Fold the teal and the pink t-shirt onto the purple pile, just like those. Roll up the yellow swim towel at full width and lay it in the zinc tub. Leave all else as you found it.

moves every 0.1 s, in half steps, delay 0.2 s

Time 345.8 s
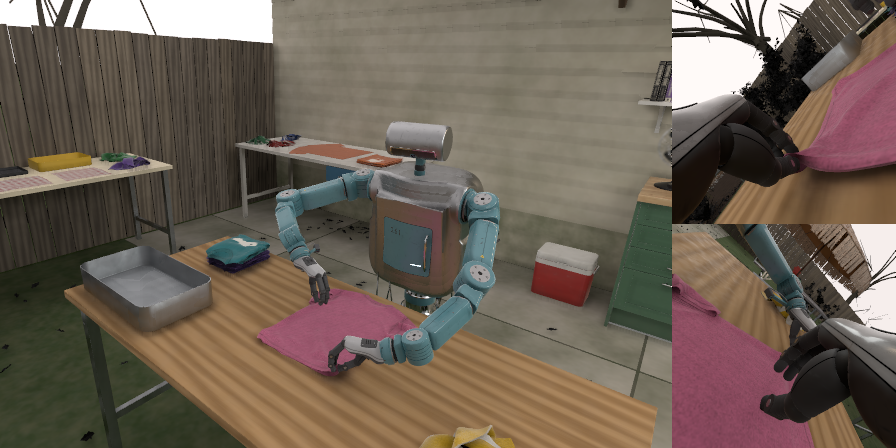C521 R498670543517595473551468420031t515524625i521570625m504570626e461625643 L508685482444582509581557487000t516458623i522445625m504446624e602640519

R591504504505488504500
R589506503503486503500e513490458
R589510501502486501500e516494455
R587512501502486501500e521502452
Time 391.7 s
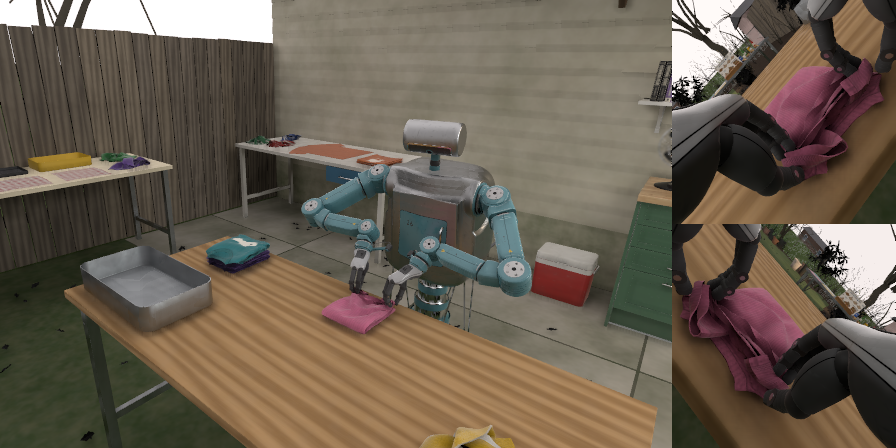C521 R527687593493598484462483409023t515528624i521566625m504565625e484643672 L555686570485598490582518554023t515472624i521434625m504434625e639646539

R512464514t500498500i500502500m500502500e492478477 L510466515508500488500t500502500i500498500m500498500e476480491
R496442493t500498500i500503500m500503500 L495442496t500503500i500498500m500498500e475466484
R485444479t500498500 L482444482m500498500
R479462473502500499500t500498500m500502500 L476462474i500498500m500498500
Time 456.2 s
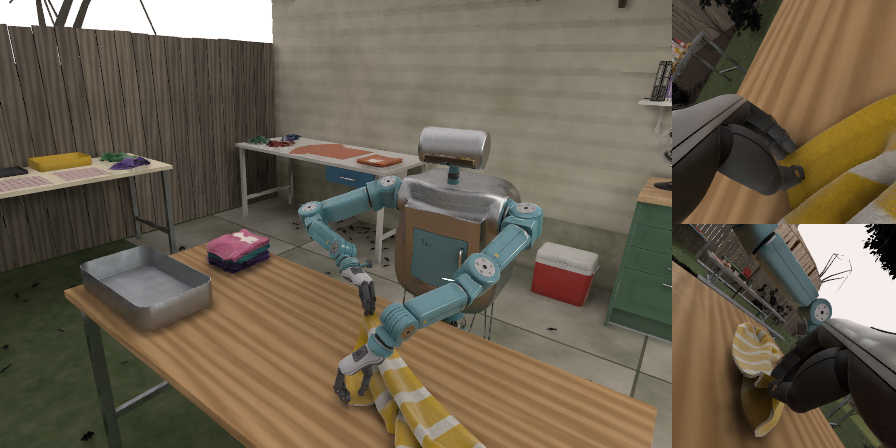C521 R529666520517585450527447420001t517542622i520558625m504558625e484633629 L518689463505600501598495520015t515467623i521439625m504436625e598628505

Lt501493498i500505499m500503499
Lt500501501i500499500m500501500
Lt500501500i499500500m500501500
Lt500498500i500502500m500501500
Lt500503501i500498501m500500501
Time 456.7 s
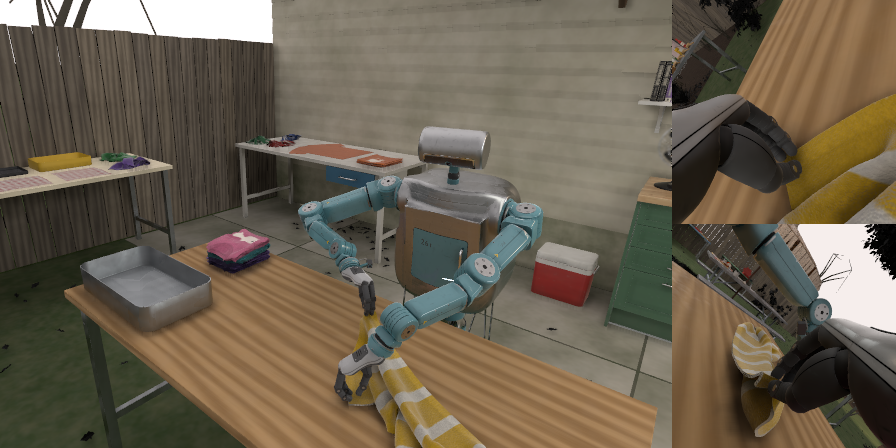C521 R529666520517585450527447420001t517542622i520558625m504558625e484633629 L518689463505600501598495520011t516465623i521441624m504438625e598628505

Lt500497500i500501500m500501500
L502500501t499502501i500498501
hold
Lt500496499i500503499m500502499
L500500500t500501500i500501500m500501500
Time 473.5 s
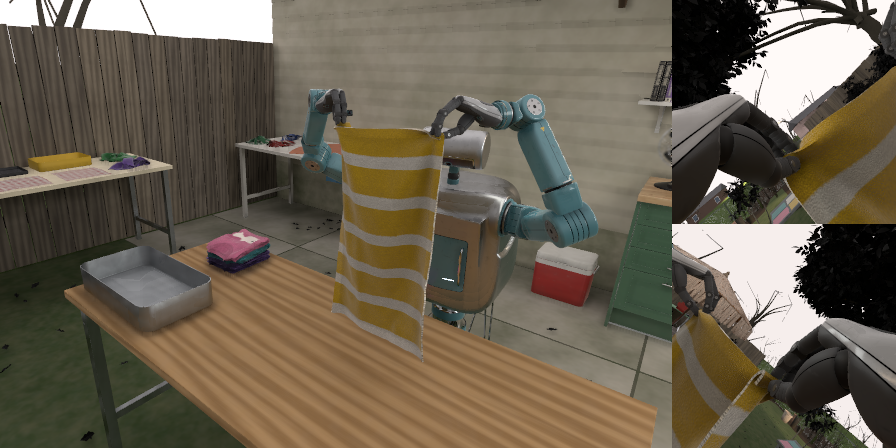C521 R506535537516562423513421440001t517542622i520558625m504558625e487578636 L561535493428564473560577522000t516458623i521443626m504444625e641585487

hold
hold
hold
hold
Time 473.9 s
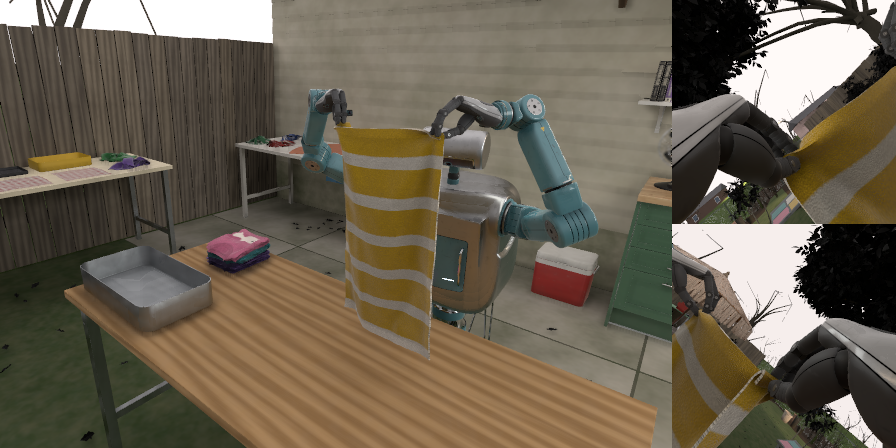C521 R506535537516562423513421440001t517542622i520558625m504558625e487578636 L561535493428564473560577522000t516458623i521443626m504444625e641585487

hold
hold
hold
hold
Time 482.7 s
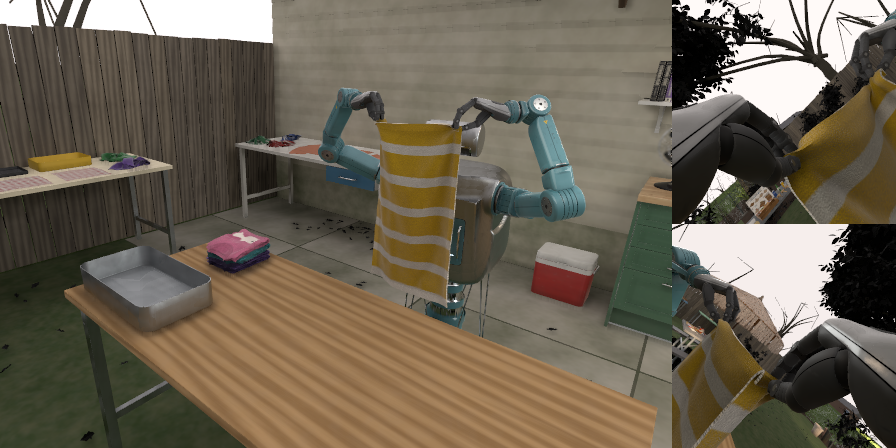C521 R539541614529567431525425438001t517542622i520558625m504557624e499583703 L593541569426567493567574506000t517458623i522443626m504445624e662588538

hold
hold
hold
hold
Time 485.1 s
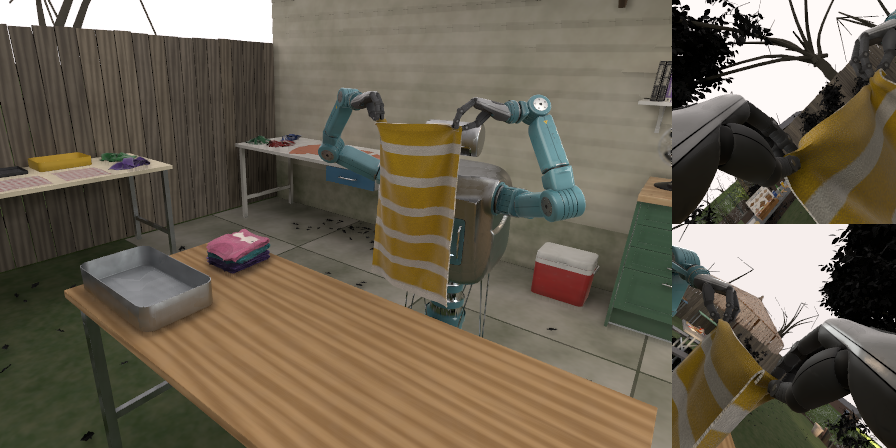C521 R539541614529567431525425438001t517542622i520558625m504557624e499583703 L593541569426567493567574506000t517458623i522443626m504445624e662588538

R500550500506496502500 L498552499500506494500
R499568498508496502500 L499568498500508492500
R499582498509494505500e496532526 L499582498501510490500
R499590498511494505500 L497590497501510490500
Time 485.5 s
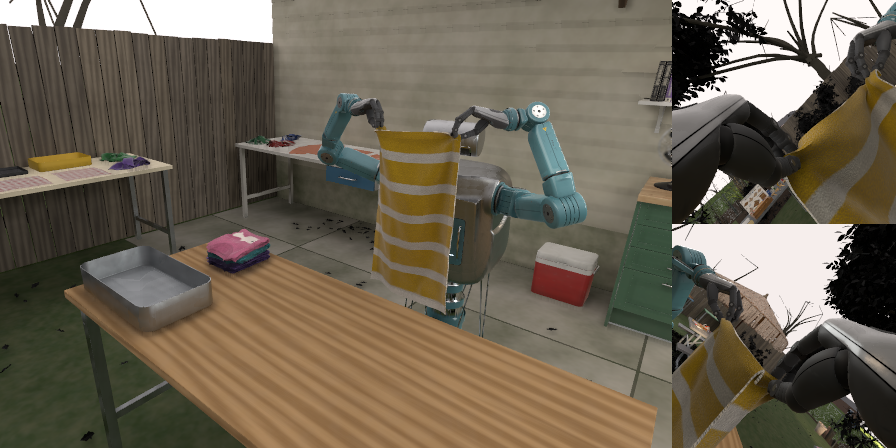C521 R538553614529570435528429436001t517542622i520558625m504557624e498588706 L593553569429570497570571503000t517458623i522443626m504445624e665595536

R499592498511494505500 L497592497499510489500
R497592495509496505500 L497592495500508487500
R497592495509496505500 L497592495500506487500
R497594495509496505500t500509497m500496499 L497594497501506490500
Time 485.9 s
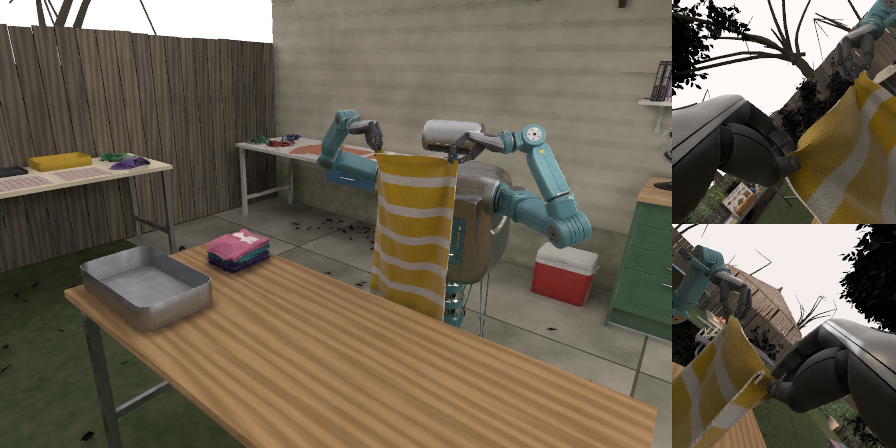C521 R538570613528575440533434433001t517542622i520558625m504557624e498595711 L592570569434575501575566499000t517458623i522443626m504445624e670609536

R497596495511496505500 L495596496499506489500
R495596494511496505500 L493596494500506487500
R495596494511496505500e503516518 L493594494500504487500
R494594492509498505500i500490497 L494594492499504489500
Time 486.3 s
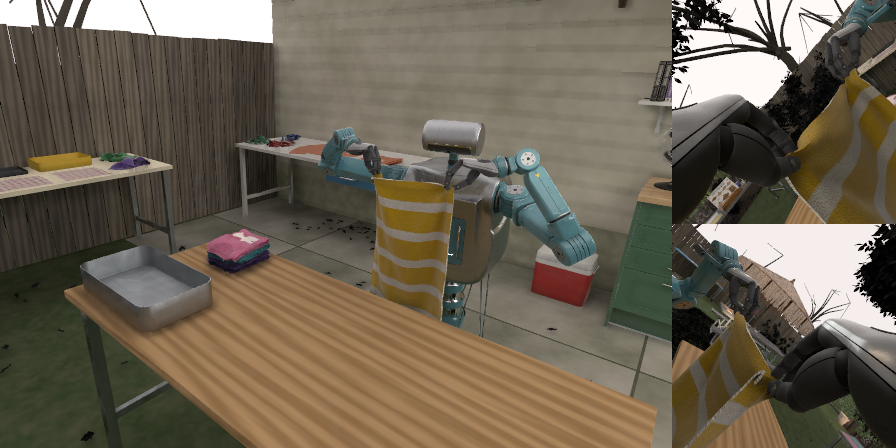C521 R537591612527580447537440429001t517541622i520558625m504557625e499601715 L591591568440580503580560495000t517458623i522443626m504445624e678623538

R492590491507498504500 L492592491500504492500
R491588489506498502500t500510496m501496498 L491588489500502494500
R488584484504500501500 L488582484
R482578478 L482576478499496498500
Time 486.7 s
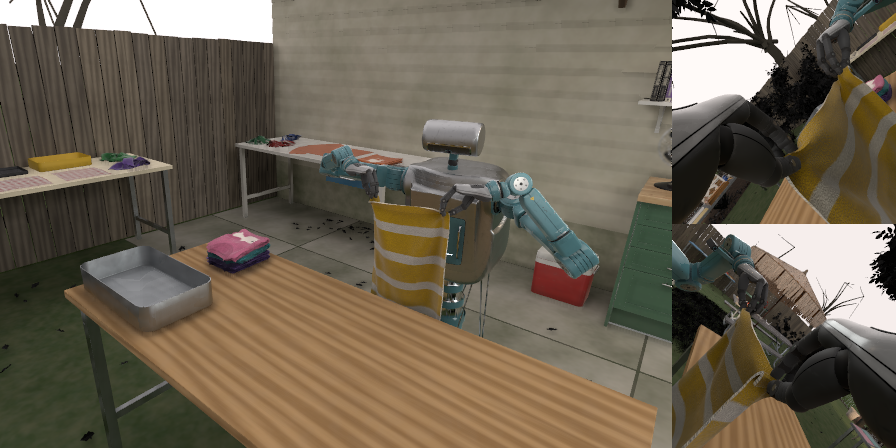C521 R536611611526583451540445427001t517541623i521557625m504556625e499605718 L590611566445584505583555493000t517458623i521443626m504445624e685634543

R472570467 L472572467500492500500
R462568453 L461568455500488500500
R454566445 L456566445500484500500
R449564439e484522447 L451564442500482500500
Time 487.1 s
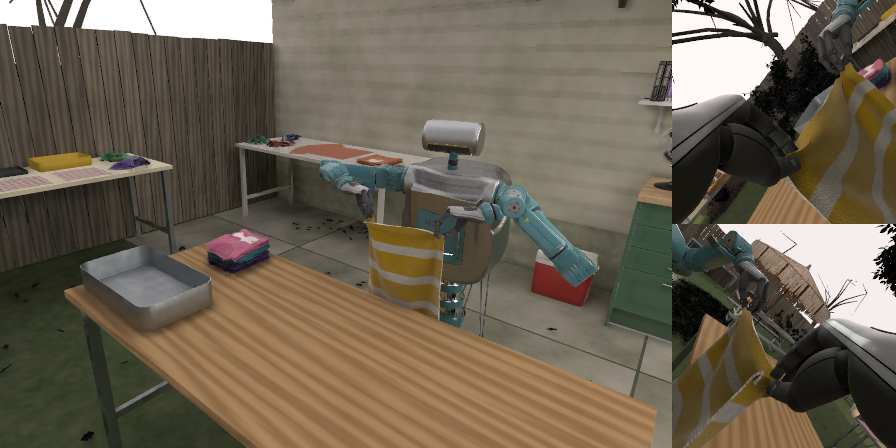C521 R530626604526584452540445426001t517541623i521557625m505556625e498610714 L584626559446584502584554497000t517458623i521443626m504445624e687643548

R451564442 L453566442500484500500
R452564444 L454564445500484500500
R455566447 L457566448500484500500
R458566450 L457566450498484499500
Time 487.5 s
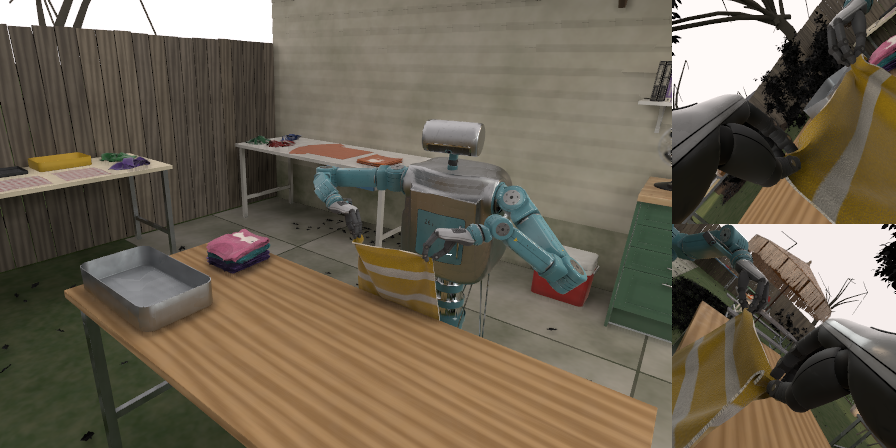C521 R520640591526584452540445426001t517541623i521557625m505556624e495616702 L574640547446584496584554508000t517458623i522443626m504445624e682651551

R458566450 L458566450499486498500
R458566450 L458566450501486498500
R457566448500504500500e506534443 L458566450501486498500
R458568450 L456566451499486496500
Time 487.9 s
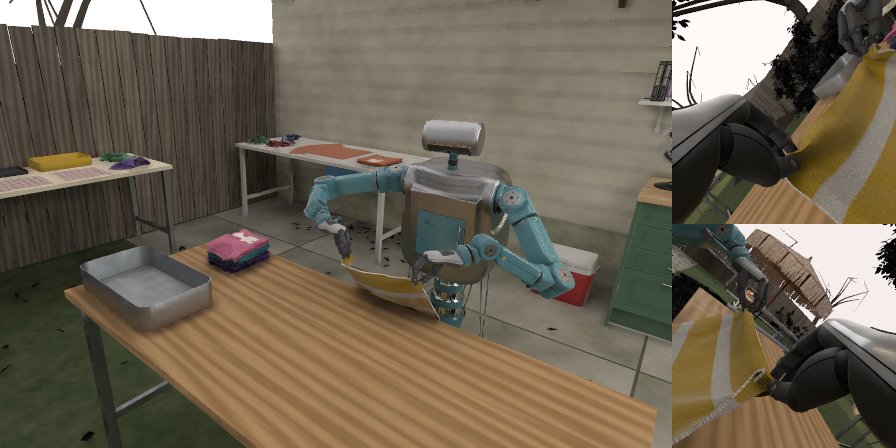C521 R511654581526584452540445426001t517541623i521557625m505556624e495625691 L565654536448585490583553516000t517459623i522444626m504445624e675657554

R458566450499504502500 L457564450500486494500
R458568450 L458566450502486494500
R457566448499504502500 L458566450502486494500
R458566450 L458564450502488492500
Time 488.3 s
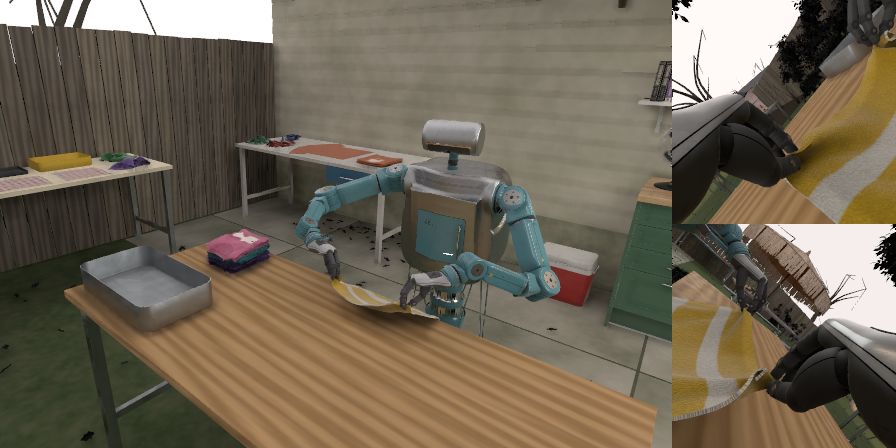C521 R502669570525584451538445426001t517541623i521557625m505556624e498633677 L556669525452587486583550525000t516459623i522444626m504445624e665661556

R461558455500504500500 L461558455503490490500
R465552463500504500500 L468548461502492492500
R475538472 L477536472502494494500
R483526480501504502500 L485524481501494496500
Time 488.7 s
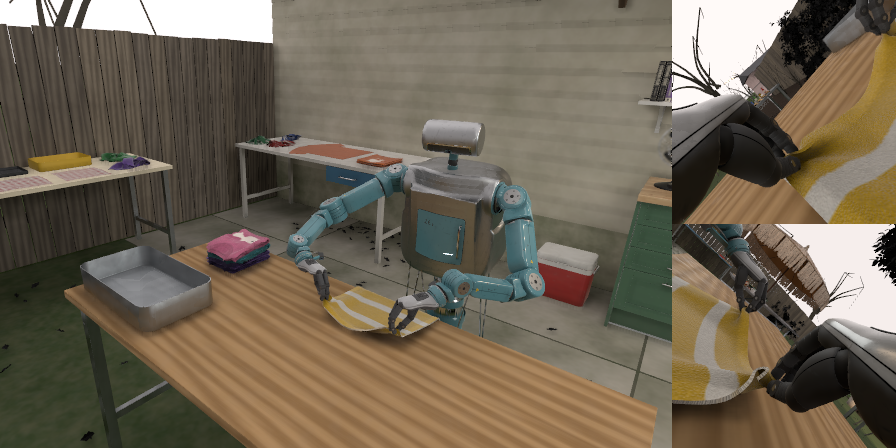C521 R494681560525583451537445425001t517541623i521557625m505556624e505639660 L548681516459590485584544532000t516459623i522444625m504445624e654662557

R490514491 L492512491
L497504497
hold
hold
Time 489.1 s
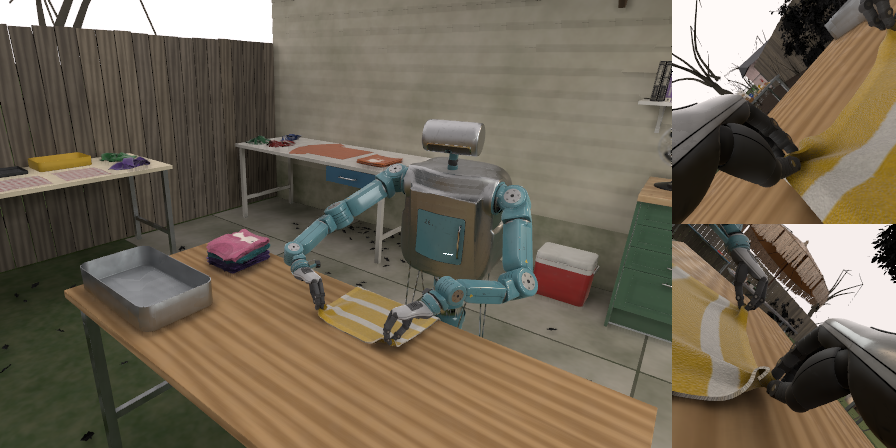C521 R492685558523584451536446424001t517541623i521557625m505556624e508639654 L546685513461591484584542535000t516459623i522444625m504445624e651661557

hold
hold
hold
hold
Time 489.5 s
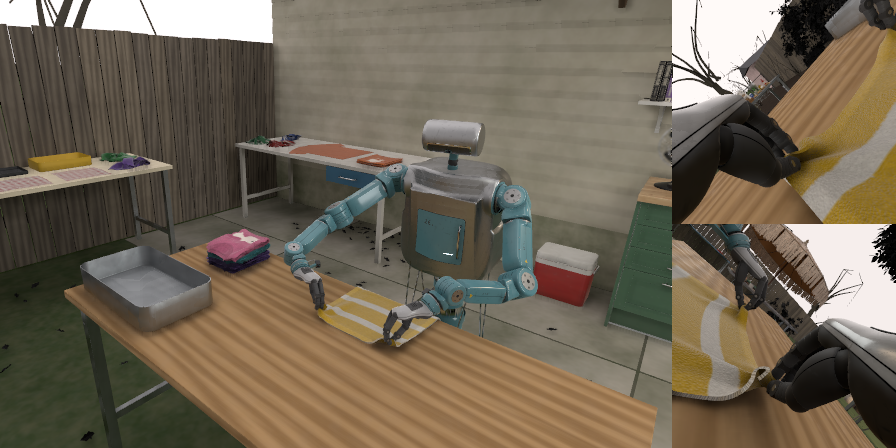C521 R492685558523584451536446424001t517541623i521557625m505556624e508639654 L546685513461591484584542535000t516459623i522444625m504445624e651661557

hold
hold
hold
hold
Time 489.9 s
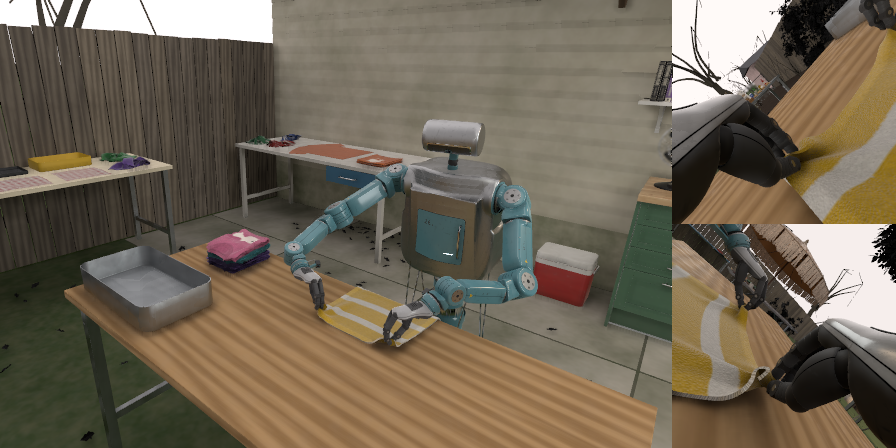C521 R492685558523584451536446424001t517541623i521557625m505556624e508639654 L546685513461591484584542535000t516459623i522444625m504445624e651661557

hold
hold
hold
hold
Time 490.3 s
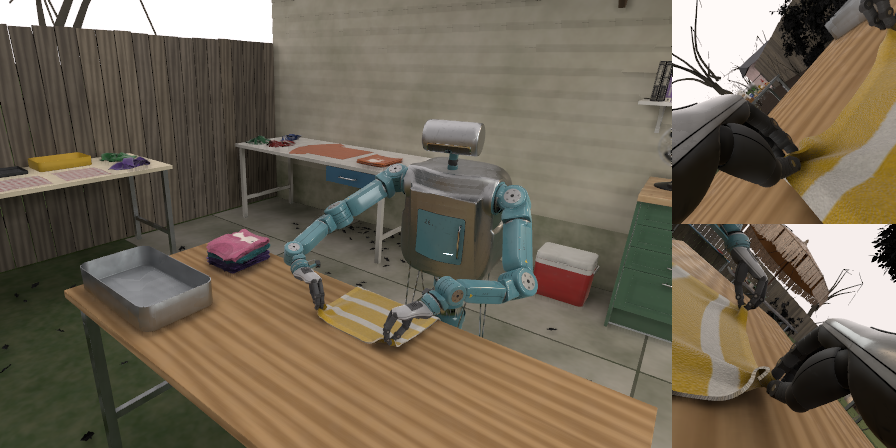C521 R492685558523584451536446424001t517541623i521557625m505556624e508639654 L546685513461591484584542535000t516459623i522444625m504445624e651661557

hold
hold
hold
hold
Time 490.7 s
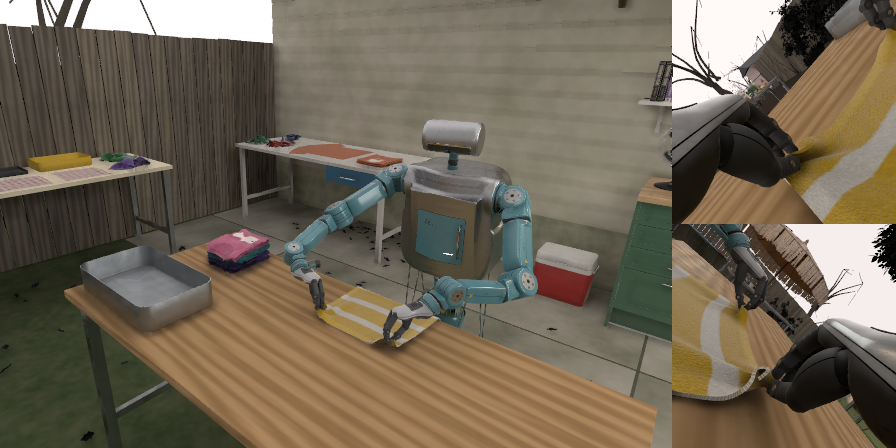C521 R492685558523584451536446424001t517541623i521557625m505556624e508639654 L546685513461591484584542535000t516459623i522444625m504445624e651661557

hold
hold
B502500500
B509500500
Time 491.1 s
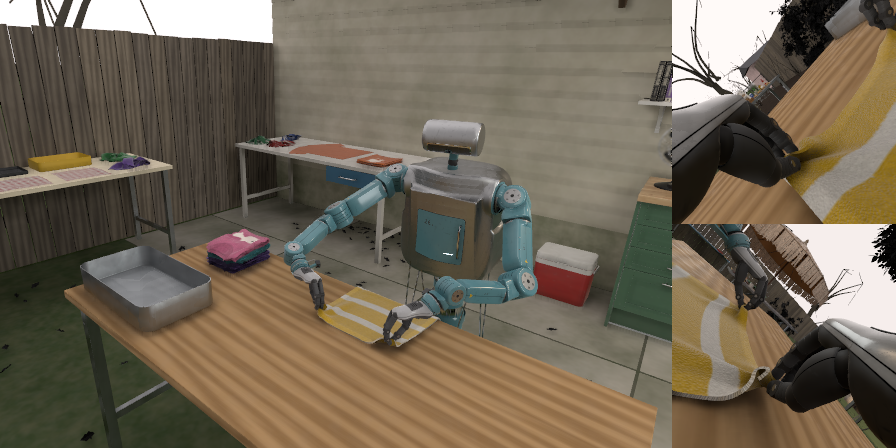C521 R492685558523584451536446424001t517541623i521557625m505556624e508639654 L546685513461591484584542535000t516459623i522444625m504445624e651661557

B522500500
B536500500
B547500500
B555501500
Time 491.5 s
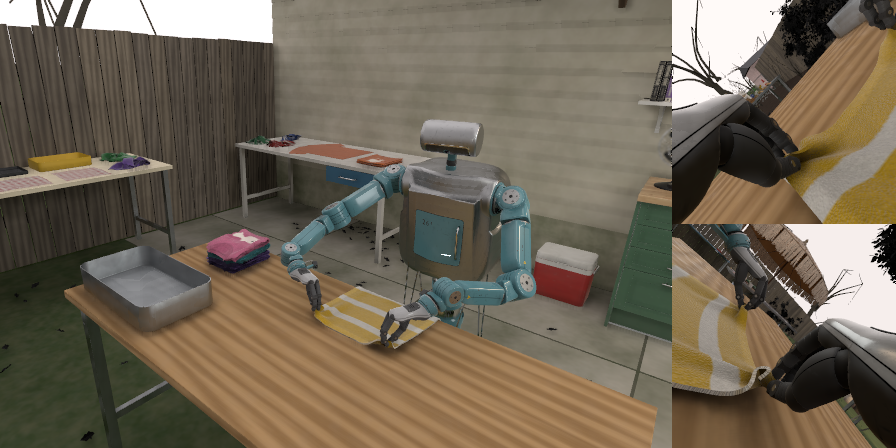C521 R485685549523584451536446424001t517541623i521557625m505556624e503639647 L539685504461590484584543535000t516459623i522444625m504445624e645661550

B559501500
B558500499
B554500499
B545500500
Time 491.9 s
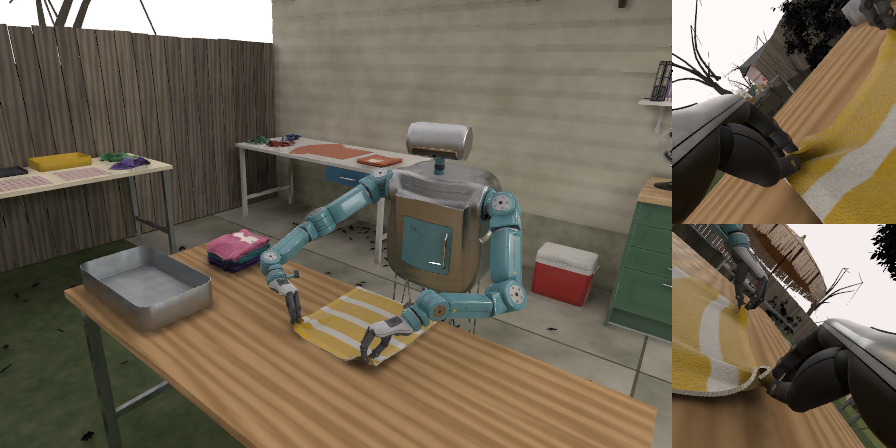C521 R470685532523584451536446424001t517541623i521557625m505556624e487639628 L524685487461591484584542535000t516459623i522444625m504445624e629661531

B534500500
B520500500
hold
hold
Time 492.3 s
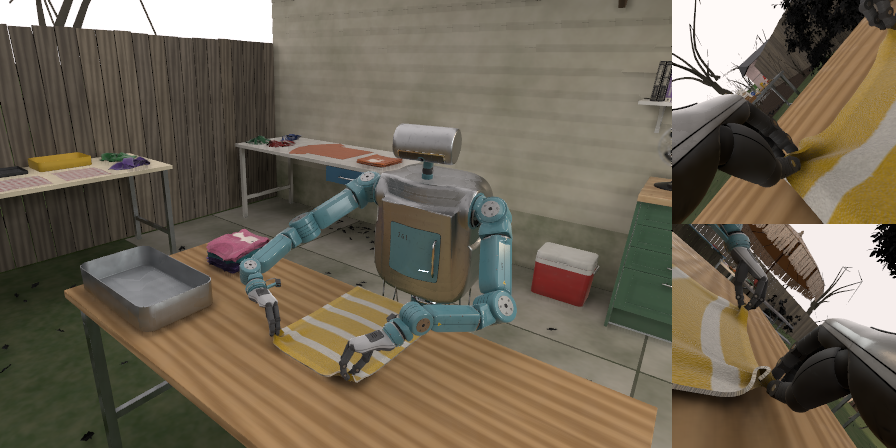C521 R460685519523584451536446424001t517541623i521557625m505556624e476639616 L514685475461591484584542534000t516459623i522444625m504445624e619661519

hold
hold
hold
hold
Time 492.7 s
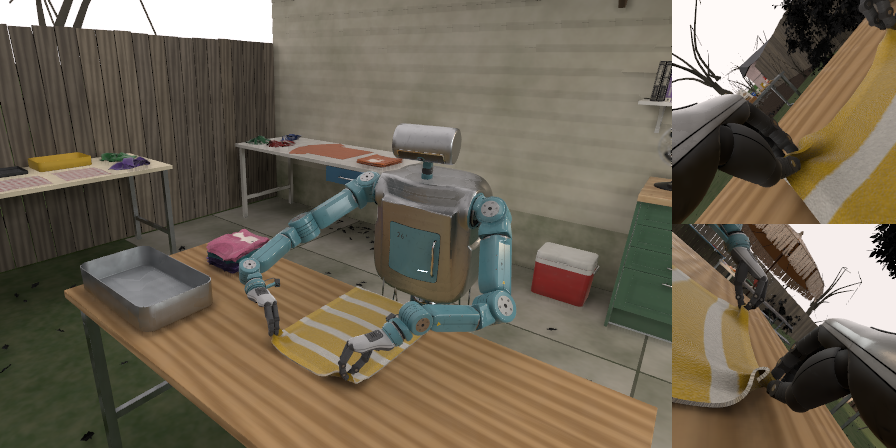C521 R460685520523584451536446424001t517541623i521557625m505556624e477639616 L514685475461591484584542534000t516459623i522444625m504445624e619661519

hold
hold
hold
hold
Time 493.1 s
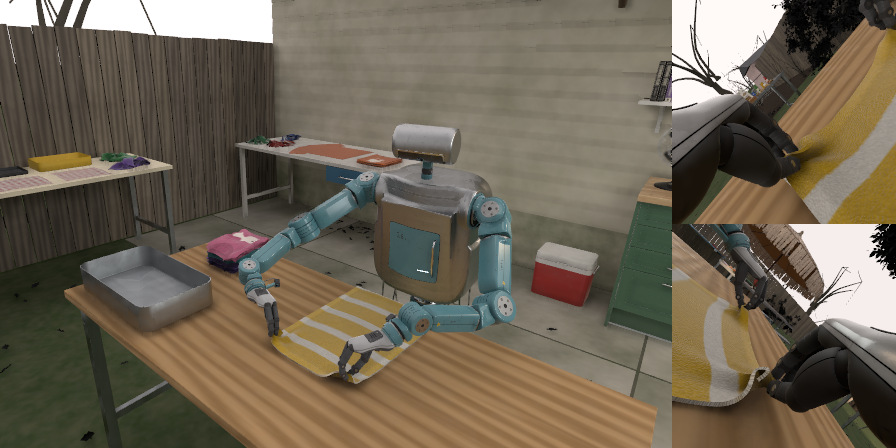C521 R460685520523584451536446424001t517541623i521557625m505556624e477639616 L514685475461591484584542534000t516459623i522444625m504445624e619661519

hold
hold
hold
hold
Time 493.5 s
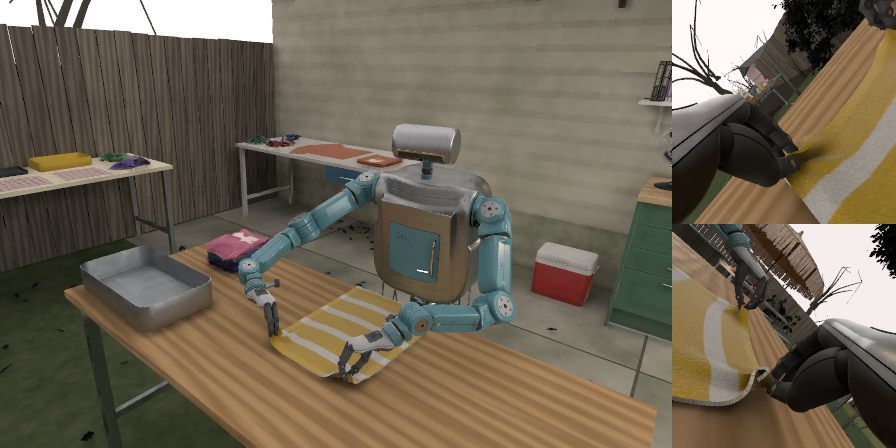C521 R460685520523584451536446424001t517541623i521557625m505556624e477639616 L514685475461591484584542534000t516459623i522444625m504445624e619661519

hold
hold
hold
hold
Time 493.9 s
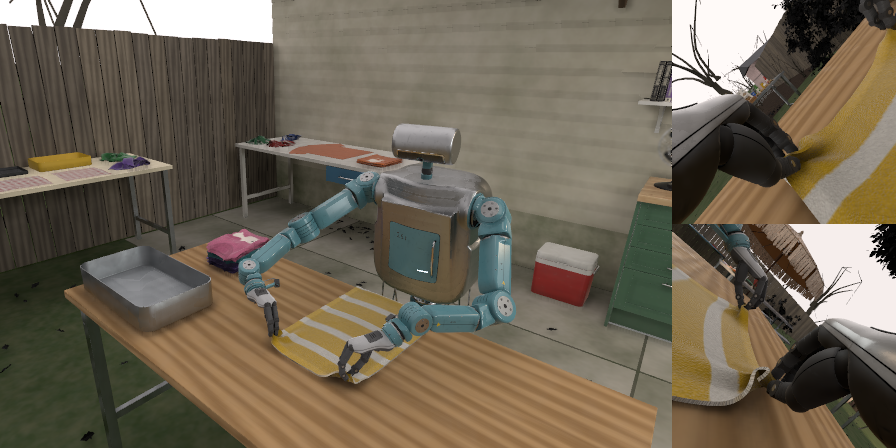C521 R460685520523584451536446424001t517541623i521557625m505556624e477639616 L514685475461591484584542534000t516459623i522444625m504445624e619661519

hold
hold
hold
hold
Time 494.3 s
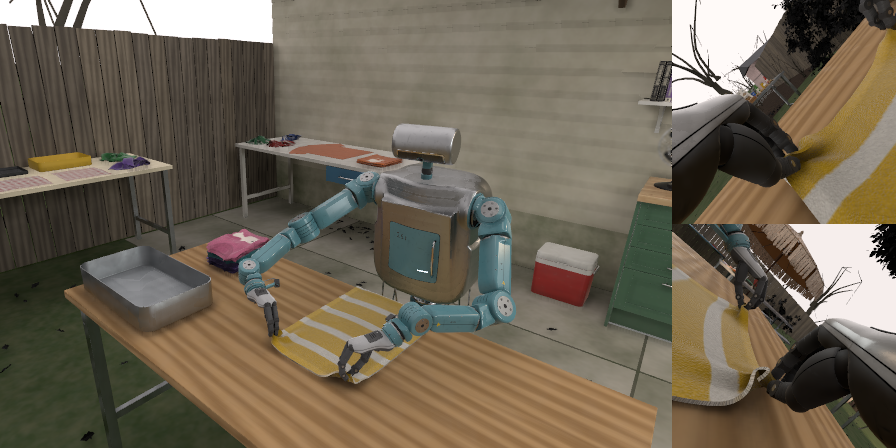C521 R460685520523584451536446424001t517541623i521557625m505556624e477639616 L514685475461591484584542534000t516459623i522444625m504445624e619661519

hold
hold
R492508498502504501500
R483514495502508501500
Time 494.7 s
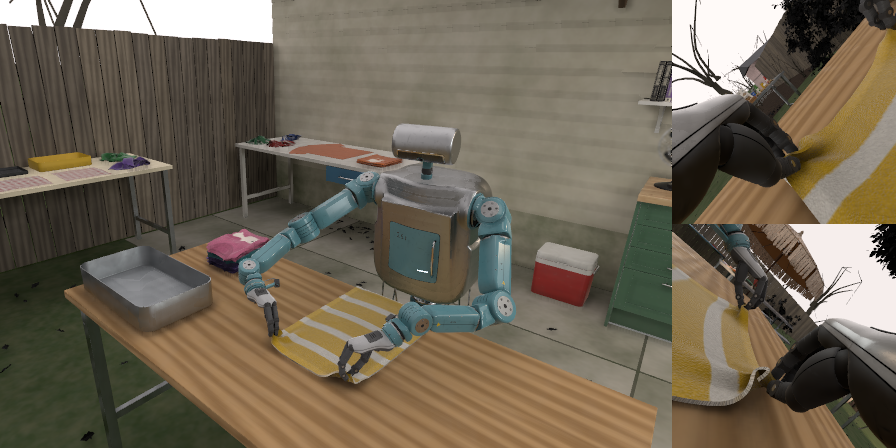C521 R460685520523584451536446424001t517541623i521557625m505556624e477639616 L514685475461591484584542534000t516459623i522444625m504445624e619661519

R483514495502508501500
R488508499502506501500t499510497
Rt499508497i500492497m500497499
R498502501502502501500i500493497
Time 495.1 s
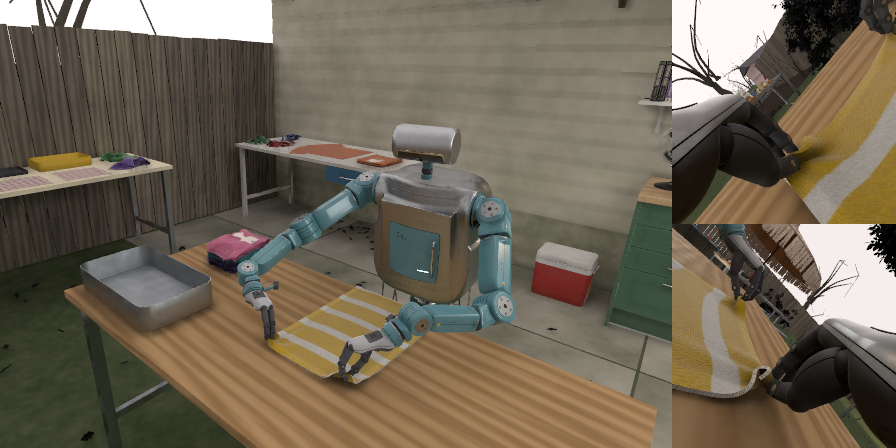C521 R457687519520585451532447422001t517541623i521557625m505556624e478639614 L514685475461591484584542534000t516459623i522444625m504445624e619661519

Rt499504499i500495498m500498500
Rt498498500i499500499m500501500
Rt498490501i499506500m500507500
R498500499t498493501i500503500m500504500
